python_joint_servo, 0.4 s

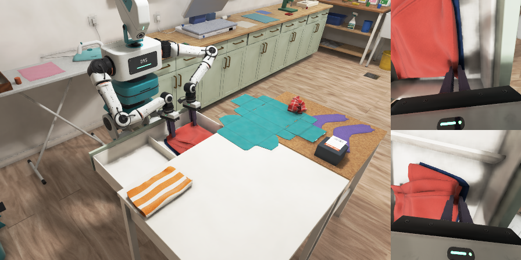R joints 42 7 -79 102 -147 101 170, 343 36 41, 18 0 -98, -98 -7 -18, 15. L joints 83 55 -123 127 49 -61 -5, 346 228 41, 18 0 -98, -98 2 -18, 12. Torso joints 322. Base. Camera 1398 -886 1099, -55 59 -59, 72 70 3
right.servo_j([0.737, 0.116, -1.376, 1.788, -2.563, 1.764, 2.962])
right.gripper.move(0.015)
left.servo_j([1.450, 0.954, -2.152, 2.215, 0.858, -1.068, -0.084])
left.gripper.move(0.012)
torso.move(0.322)
base.move(0.000, 0.000, 0.000)

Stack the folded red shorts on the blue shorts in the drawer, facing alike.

right.servo_j([0.738, 0.112, -1.357, 1.765, -2.527, 1.765, 2.942])
right.gripper.move(0.027)
left.servo_j([1.462, 0.943, -2.146, 2.185, 0.939, -1.060, -0.133])
left.gripper.move(0.027)
